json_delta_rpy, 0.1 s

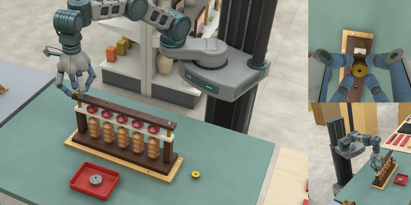R 665 -121 226, 0 0 -100, -95 30 0, 36, tips 0 -28 158, 27 0 157, 0 27 157, -28 0 157. Base. Camera 1262 828 1044, -56 -54 -62, -70 71 1

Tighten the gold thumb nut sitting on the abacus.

{}
